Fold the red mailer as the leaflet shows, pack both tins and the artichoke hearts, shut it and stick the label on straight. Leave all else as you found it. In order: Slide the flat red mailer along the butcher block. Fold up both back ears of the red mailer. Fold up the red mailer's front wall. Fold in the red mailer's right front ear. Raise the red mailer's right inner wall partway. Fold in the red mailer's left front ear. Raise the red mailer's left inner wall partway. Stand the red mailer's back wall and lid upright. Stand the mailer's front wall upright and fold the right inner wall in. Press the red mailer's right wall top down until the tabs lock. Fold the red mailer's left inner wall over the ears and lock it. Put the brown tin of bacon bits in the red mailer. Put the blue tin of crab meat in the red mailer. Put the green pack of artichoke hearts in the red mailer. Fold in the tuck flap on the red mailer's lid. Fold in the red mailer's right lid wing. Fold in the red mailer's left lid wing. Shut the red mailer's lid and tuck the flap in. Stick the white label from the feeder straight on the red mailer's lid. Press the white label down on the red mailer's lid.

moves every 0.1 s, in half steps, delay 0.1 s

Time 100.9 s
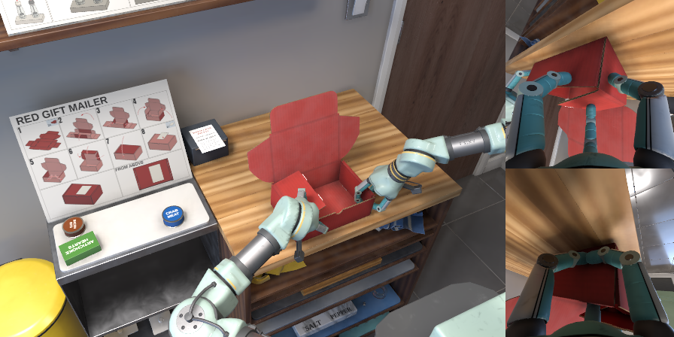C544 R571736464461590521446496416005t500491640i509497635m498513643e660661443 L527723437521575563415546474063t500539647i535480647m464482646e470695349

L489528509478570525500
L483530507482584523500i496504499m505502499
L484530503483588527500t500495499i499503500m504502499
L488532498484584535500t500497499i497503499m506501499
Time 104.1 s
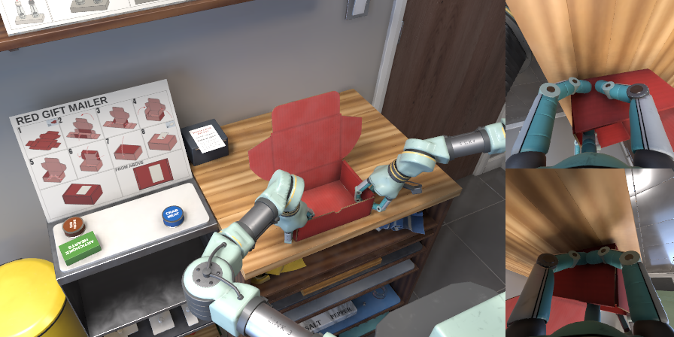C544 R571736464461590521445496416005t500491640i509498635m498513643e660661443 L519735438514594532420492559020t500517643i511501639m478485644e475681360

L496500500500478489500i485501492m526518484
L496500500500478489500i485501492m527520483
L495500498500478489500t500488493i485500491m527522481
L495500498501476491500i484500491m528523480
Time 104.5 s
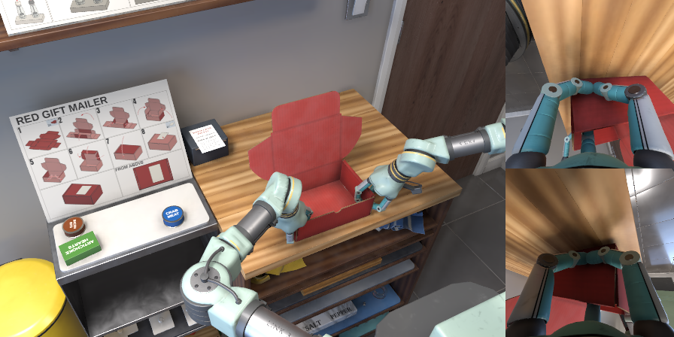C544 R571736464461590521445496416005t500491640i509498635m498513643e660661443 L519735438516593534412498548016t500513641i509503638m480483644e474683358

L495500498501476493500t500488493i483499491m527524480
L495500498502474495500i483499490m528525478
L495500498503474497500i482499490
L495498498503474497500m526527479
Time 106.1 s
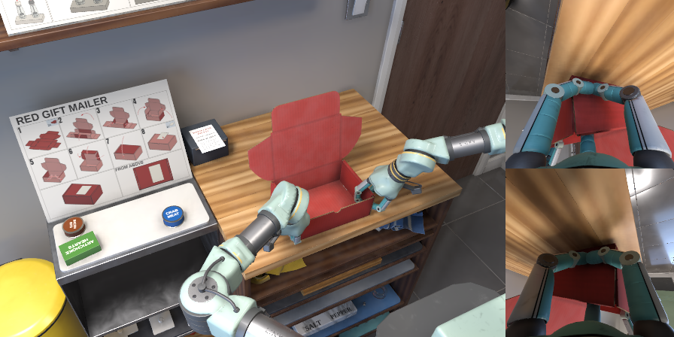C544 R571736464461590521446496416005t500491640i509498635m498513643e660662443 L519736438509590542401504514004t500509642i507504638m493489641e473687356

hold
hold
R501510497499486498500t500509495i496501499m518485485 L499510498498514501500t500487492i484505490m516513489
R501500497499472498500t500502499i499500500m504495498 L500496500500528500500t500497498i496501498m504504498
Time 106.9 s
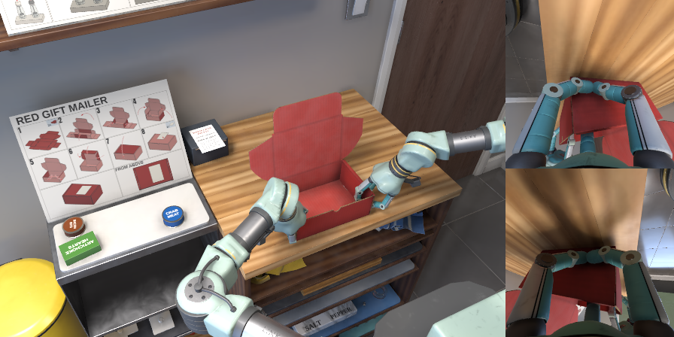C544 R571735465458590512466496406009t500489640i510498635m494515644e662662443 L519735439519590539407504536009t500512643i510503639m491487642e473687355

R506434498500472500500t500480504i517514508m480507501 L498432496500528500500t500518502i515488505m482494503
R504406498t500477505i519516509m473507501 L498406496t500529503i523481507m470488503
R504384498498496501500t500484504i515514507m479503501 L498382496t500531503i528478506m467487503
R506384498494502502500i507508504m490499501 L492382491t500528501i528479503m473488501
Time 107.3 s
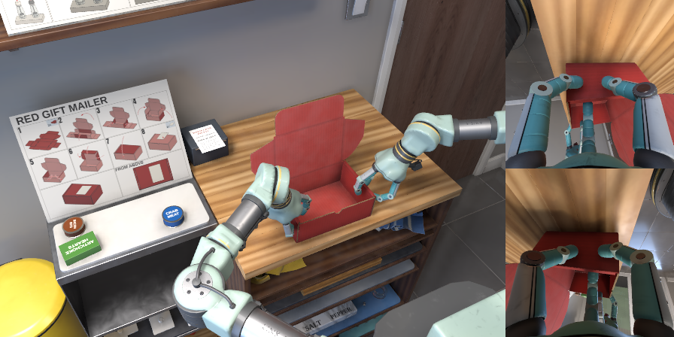C544 R571723464456590505481496402047t500468645i526512643m474520645e664659442 L518723438525590536414504550051t500535646i526489645m469479646e472681355

R518396497482512510500m498498501 L464410472497502503500t500518500m486494500
R531414496466522517500i501502501 L433446450493502505500
R542436495455528521500e551512492 L408480432490502507500
R545450494449530524500 L399494426490502507500i502498500
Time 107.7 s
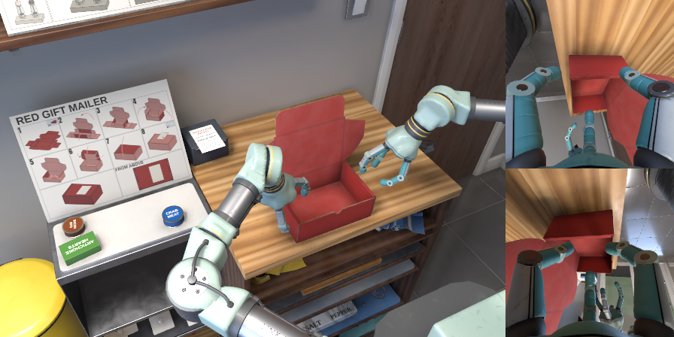C544 R575706464451587498474483405056t500464646i531517646m468519646e668653439 L511708433523591533414503551098t500557647i549472647m450471646e471671352

R547462493448530522500 L396502425491504508500
R546464491447532525500 L395504423491504508500
R546466491447532525500 L396504425491504508500
R547466493447532525500 L395504423488502507500
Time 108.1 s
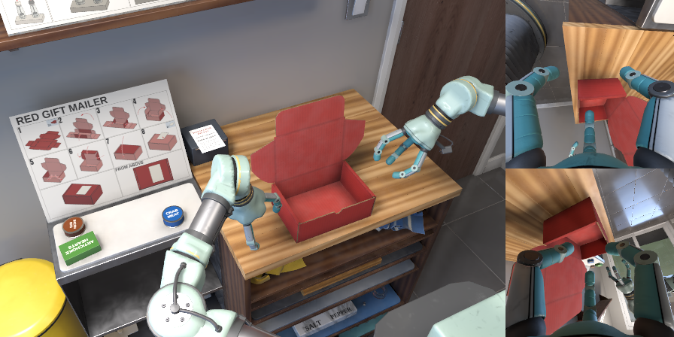C544 R582699463438576483462451422056t500464646i531518646m468519646e679657437 L493709420520594528415502552099t500558647i550471647m450471646e465669338

R547466493447530525500 L396504425489504509500
R546466491447530525500 L396504425489504509500
R546466491449530524500 L398504424491504508500
R545466489449530524500 L398504424491502508500
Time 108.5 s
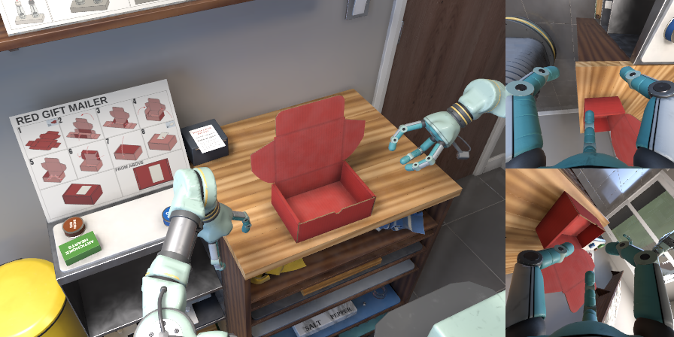C544 R590693461423559474459424450056t500464646i531518646m468519646e690664434 L474710407516596521416502554099t500558647i550471647m450471646e462668326

R545466489449530524500 L395504423491502508500
R547466489447532525500 L396504425491502508500
R547466489447532525500 L396504425491504508500e497488468
R548466490447532525500 L396504425489504509500
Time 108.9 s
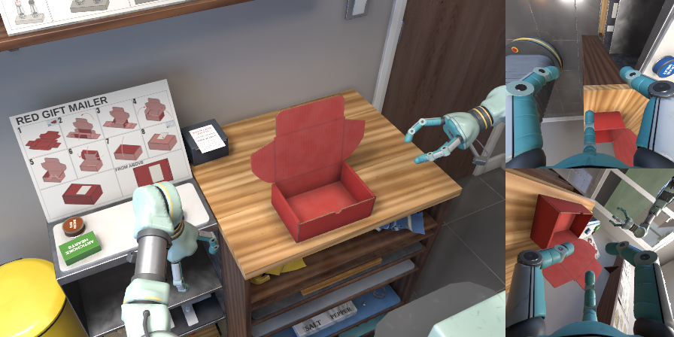C544 R597687460411539475464408484056t500464646i531518646m468519646e701670429 L456711393512598516417501555099t500558647i550471647m450471646e461667317

R545464489449530524500 L396504425489504509500
R545466489449530524500 L396504425489502509500
R545464488449530524500 L398504424491502508500
R545466488449530524500 L398504424491502508500
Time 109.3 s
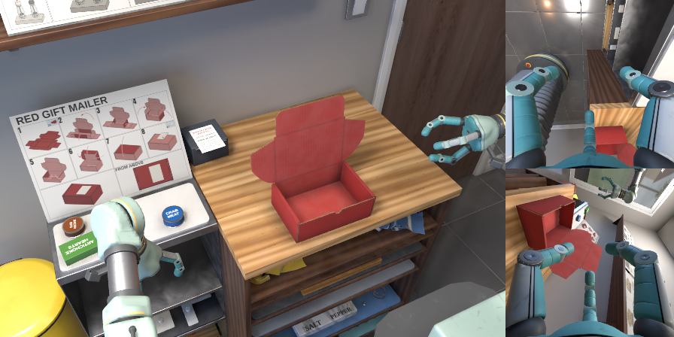C544 R605680459403519483478404519056t500464646i531518646m468519646e711674421 L437712380508599509418501557099t500558647i550471647m450471646e461666311

R545466488449532524500 L398504424491504508500
R543468488451530523500 L396504425489504509500
R531476491466520517500 L396504425489504509500
R516486496482510510500 L402504429491502508500
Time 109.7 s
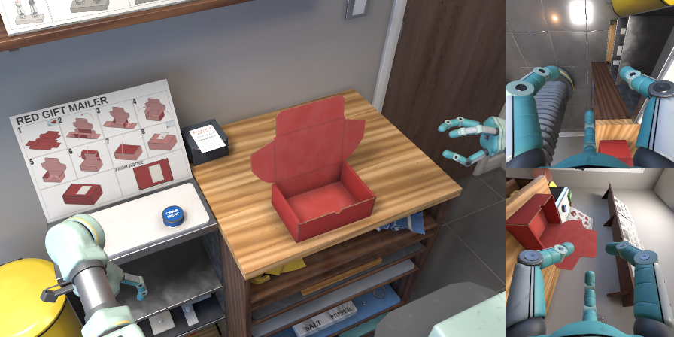C544 R612674457400503499497413550056t500464646i531518646m468519646e721677411 L419713367503600504419501559099t500558647i550471647m450471646e461665310

R504496498 L433502450494502507500
L468500475
hold
hold
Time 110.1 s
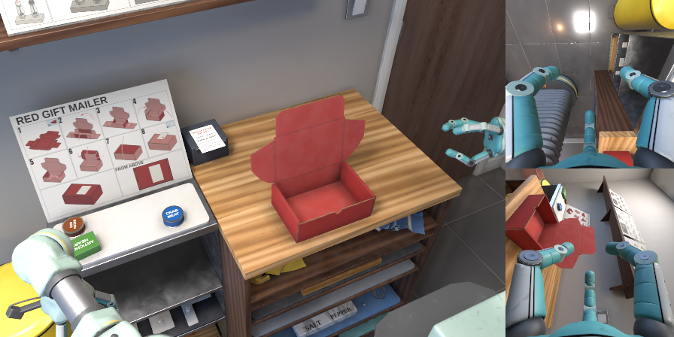C544 R613673457400500501500415553056t500464646i531518646m468519646e723678408 L408714359501600500420500560099t500558647i550471647m450471646e461664313

hold
L502496499
hold
B501503497
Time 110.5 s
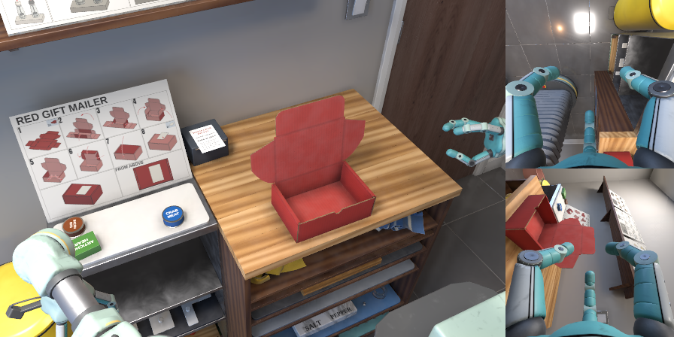C544 R613673457400500501500415553056t500464646i531518646m468519646e723678408 L408714359500600500420500560099t500558647i550471647m450471646e461664313

B503511490
B507523478
R494496496 B510536465
B514547454
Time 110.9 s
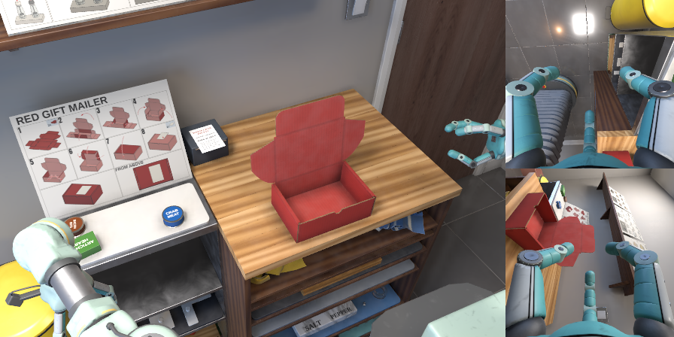C544 R614674456400500505503415553056t500464646i531518646m468519646e721678404 L405713366499600500422499563099t500558647i550471647m450471646e457664316

B517556446
B520563441
B521566437
B522567436
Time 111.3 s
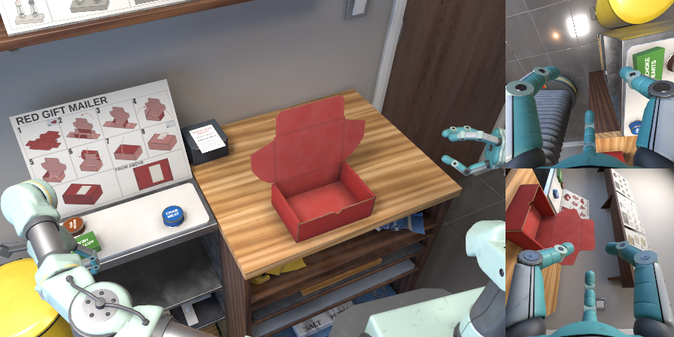C544 R609673451402500520510415552056t500464646i531518646m468519646e710678385 L389714393500600500432500574099t500558647i550471647m450471646e436664335

B521564437
B519560442
B516552449
B513544458
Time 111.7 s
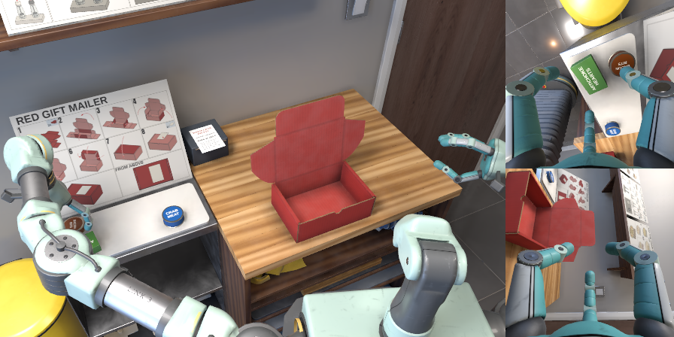C544 R604673446407501536519415550056t500464646i531518646m468519646e692678363 L377715426500600500446500584099t500558647i550471647m450471646e414664362

B510532469
B506520481
hold
hold
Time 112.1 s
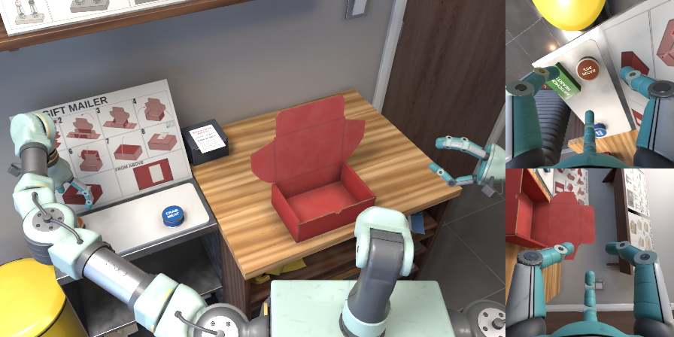C544 R601673444410501543523415548056t500464646i531518646m468519646e682678353 L374715442500600500452500588099t500558647i550471647m450471646e404664377

hold
hold
hold
hold
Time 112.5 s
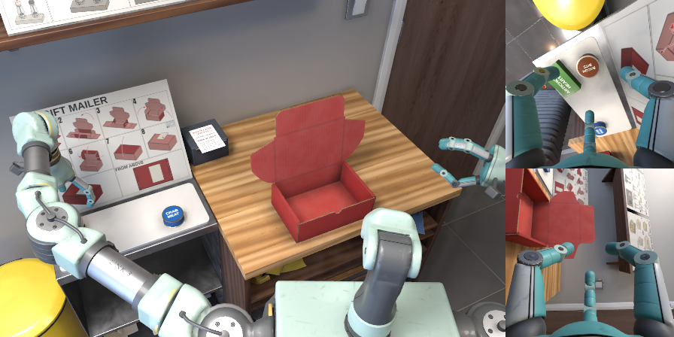C544 R603673444410500543523415548056t500464646i531518646m468519646e681678353 L375714441500600500452500588099t500558647i550471647m450471646e403664377

hold
hold
hold
L499530494t500494500i496502500m505503500
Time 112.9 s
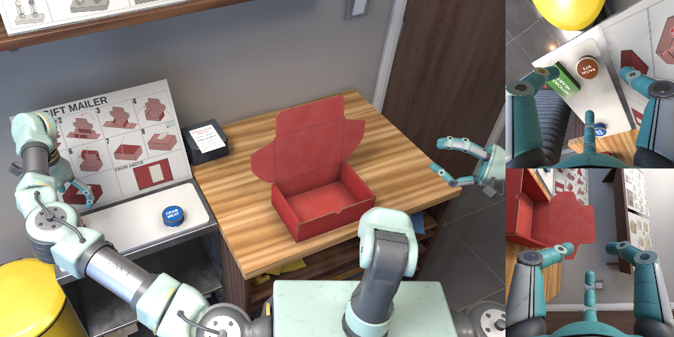C544 R602673444410500543523415548056t500464646i531518646m468519646e681678353 L375714442500600500452500588099t500558647i550471647m450471646e403664378

L497566493
L494590492i496502500m505503500
L495584493i496502500m504503500
L498574496i496502500
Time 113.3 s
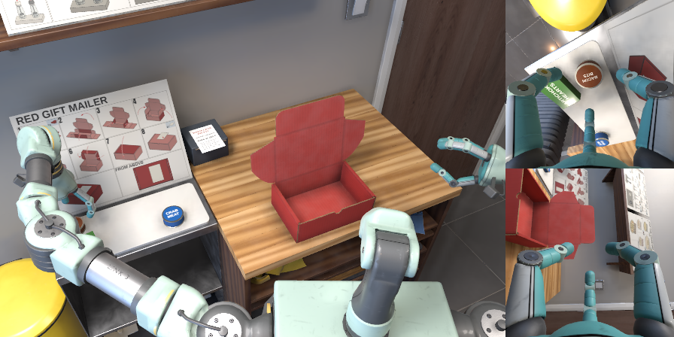C544 R602673444410500543523415548056t500464646i531518646m468519646e681678353 L374725441500600500452500588089t500552647i546473647m455474646e402669376

L503564497t500498500i497502500
L503544497t500497500i496502500m504502500
Lt500489499i488507498m513507498
Lt500497500i496503500m504502500
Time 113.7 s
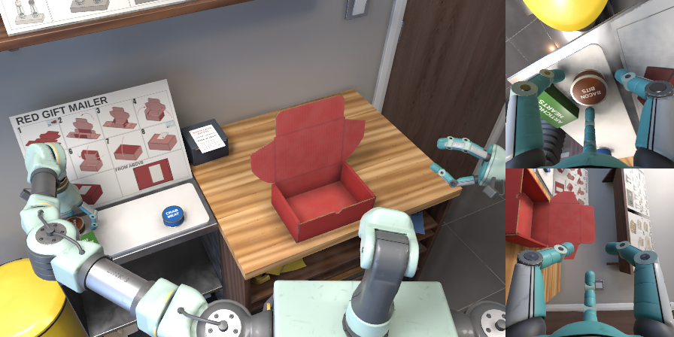C544 R602673444410500543523415548056t500464646i531518646m468519646e681678353 L374736441500600500452500588081t500550647i542475647m459476646e401674375

Lt500501500i503499500m497498501
Lm493496501
hold
hold
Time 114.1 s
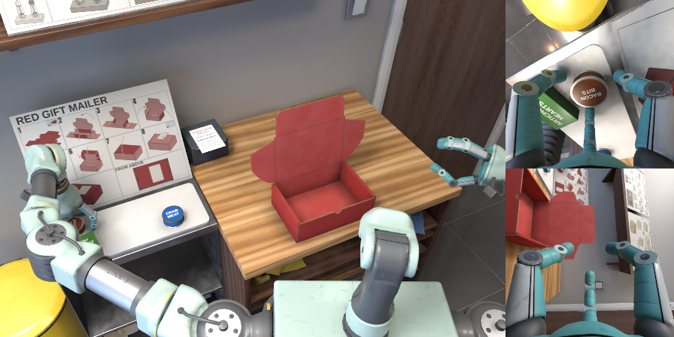C544 R602673444410500543523415548056t500464646i531518646m468519646e681678353 L374736441500600500452500588079t500548646i542476647m459476647e401675375

L501496497
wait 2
L501496497t500491500i493504500m507504500
Lt500488500i489506500m510506500
Lt500488500m510506500
Lt500488500i490506500m510506500
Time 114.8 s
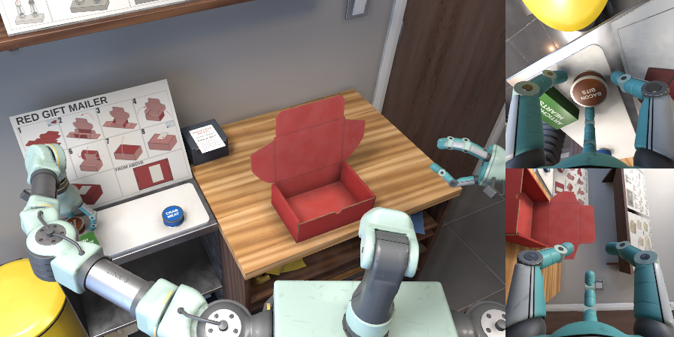C544 R602673444410500543523415548056t500464646i531518646m468519646e681678353 L374736441500600500452500588069t500541647i538479647m463479647e401674375

Lt500488500i490506500m510506500
Lt500488500i490506500m510506500
Lt500497499i496502499m503502499
Lt500493497i490506496m510505496
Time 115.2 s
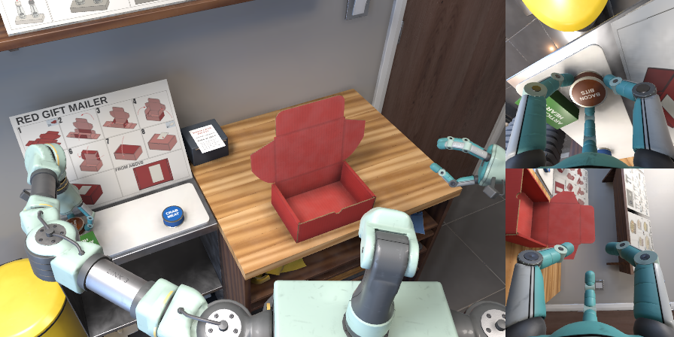C544 R602673444410500543523415548056t500464646i531518646m468519646e681678353 L374736441500600500452500588051t500532648i530482648m471483648e401674375

Lt500488494i483510492m516509492
Lt500486495i482511493m517510493
hold
Lm516509494
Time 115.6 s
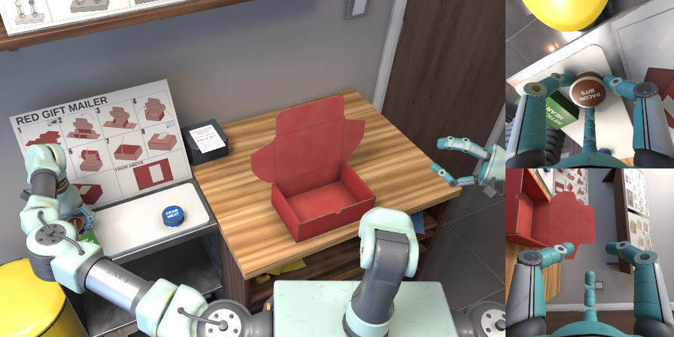C544 R602673444410500543523415548056t500464646i531518646m468519646e681678353 L374736441500600500452500588050t500532647i530483647m472484646e401674375

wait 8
L501490497
L501478497
L501460497
L501440497
L503424497
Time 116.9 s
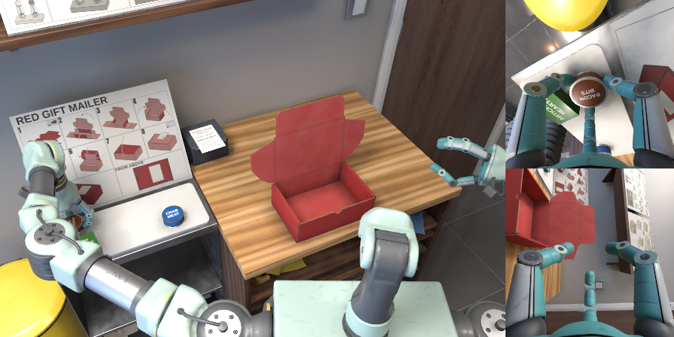C544 R602673444410500543523415548056t500464646i531518646m468519646e681678353 L374732440500600500452500588050t500532647i530483647m472484646e401673375

L503414497
L503426497
L501454497
hold
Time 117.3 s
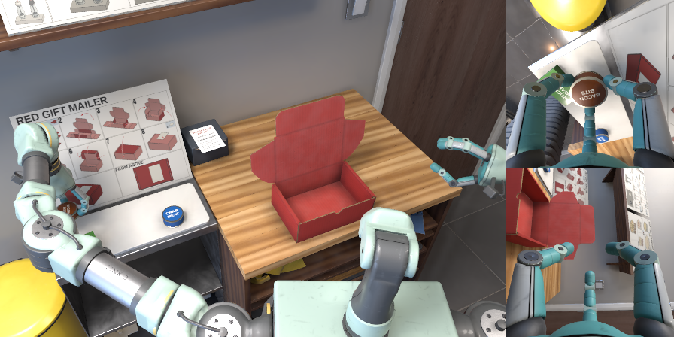C544 R602673444410500543523415548056t500464646i531518646m468519646e681678353 L374719440500600501452500588050t500532647i530483647m472484646e402668375

hold
hold
L502496499500498500500
L510496498
L546492496500496500500
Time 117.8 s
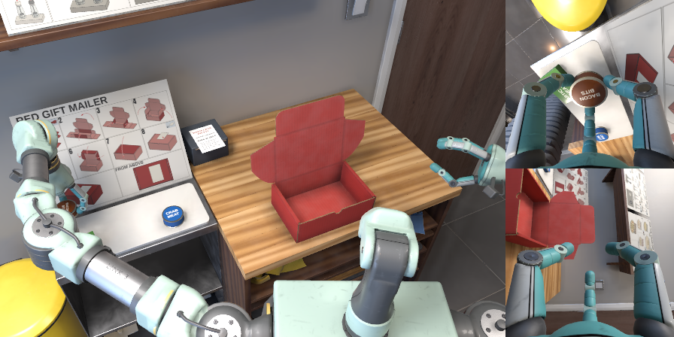C544 R602673444410500543523415548056t500464646i531518646m468519646e681678353 L374718440500600500452500588050t500532647i530483647m472484646e402667376

L587490491500494500500
L619488489500492500500
L630488488500492500500
L632486489500492500500
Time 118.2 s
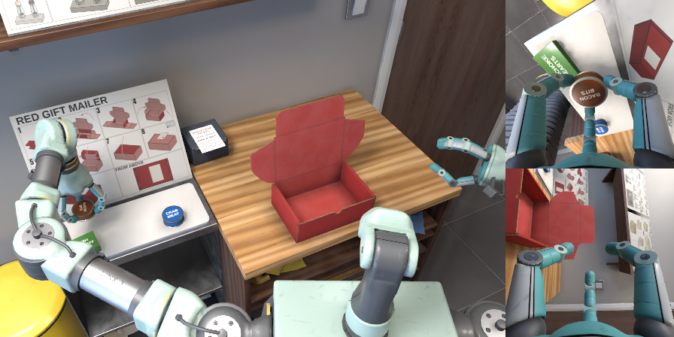C544 R602673444410500543523415548056t500464646i531518646m468519646e681678353 L388717439500600500449500586050t500532647i530483647m472484646e400667371

L632486489500492500500
L632488489499492498500
L632488489499492498500
L632488489499492498500i483511493m516508494
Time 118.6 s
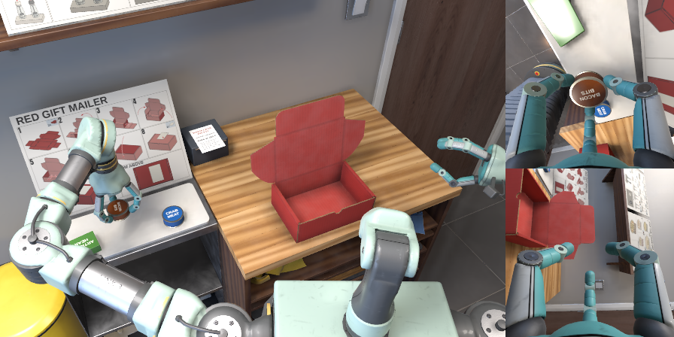C544 R602673444410500543523415548056t500464646i531518646m468519646e681678353 L411715438499600500445499583050t500532647i530483647m472484646e399668369

L630488488499490498500
L630488488499490498500e522486543
L630488488499492498500
L631488490502492499500
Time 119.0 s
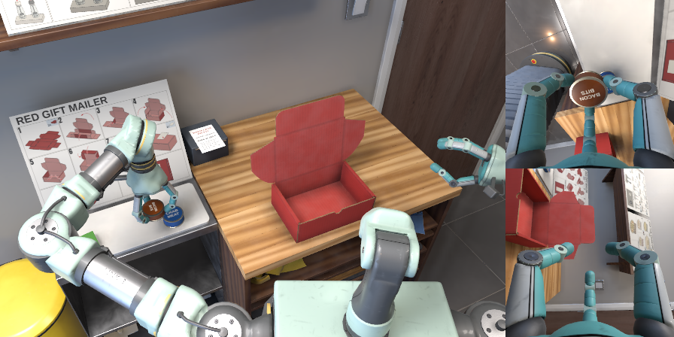C544 R602673444410500543523415548056t500464646i531518646m468519646e681678353 L434714437499600500440500580050t500532647i530483647m472483646e401667374

L630488488501492497500
L628488489499490498500
L628488489499492498500
L629488491500492500500
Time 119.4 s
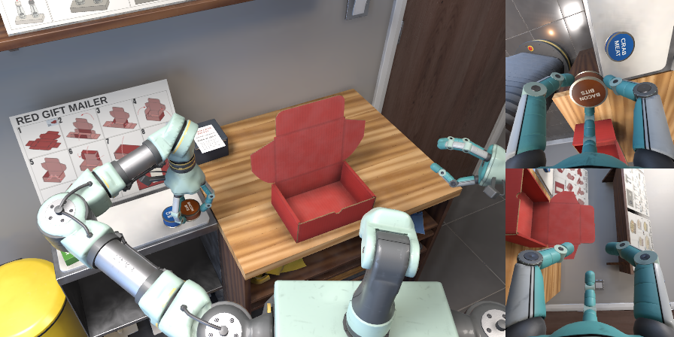C544 R602673444410500543523415548056t500464646i531518646m468519646e681678353 L457712435500600500436500577050t500532647i530483647m472483646e407664384

L629488493500492500500
L630488499499490498500
L628490504499488498500
L627492513501488497500
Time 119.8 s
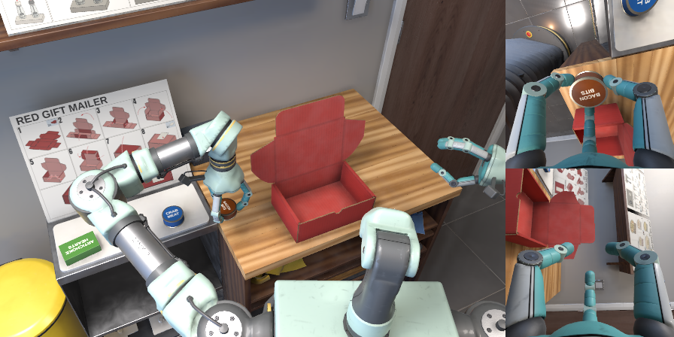C544 R602673444410500543523415548056t500464646i531518646m468519646e681678353 L480710435499600500432500573050t500532647i530483647m472483646e418663398

L626494520502488499500
L623494535500486500500
L617496546500484500500
L612498559499484498500
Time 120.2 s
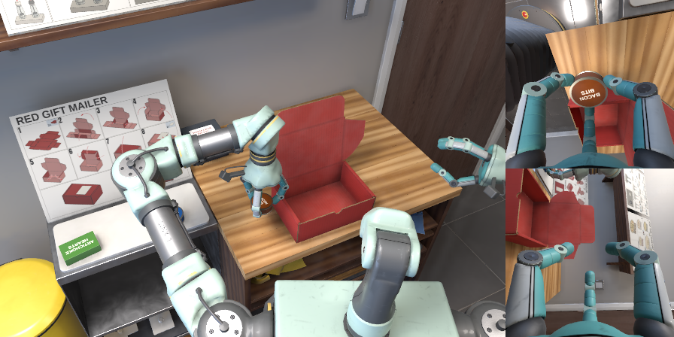C544 R602673444410500543523415548056t500464646i531518646m468519646e681678353 L502710440499600500426499568050t500532647i530483647m472483646e436662411

L604502567501484497500
L598510571502484499500
L586522565502484499500
L562546548502488499500m515509494
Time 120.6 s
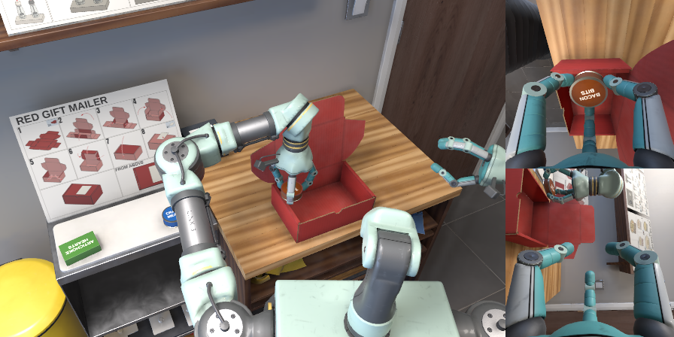C544 R602673444410500543523415548056t500464646i531518646m468519646e681678353 L520711452499600499420500560050t500532647i530483647m472483646e455662421

L532568525
L508582509
L498584501
L497578499
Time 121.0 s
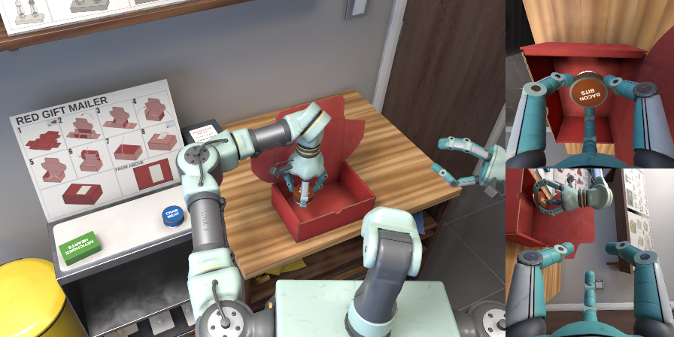C544 R602673444410500543523415548056t500464646i531518646m468519646e681678353 L527723457499600499418500557050t500532647i530483647m472484646e465668424

L498570496
L499556498
L497542499
L497524497
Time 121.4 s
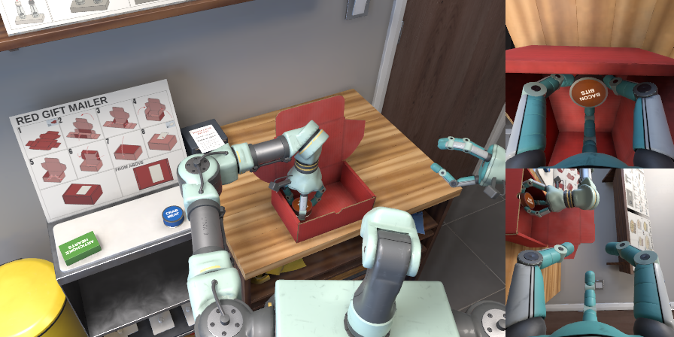C544 R602673444410500543523415548056t500464646i531518646m468519646e681678353 L527735457500600500418500557050t500532647i530483647m472484646e464677425

L497510497
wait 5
L497498497
hold
hold
Lt500493498i491505497m508505498
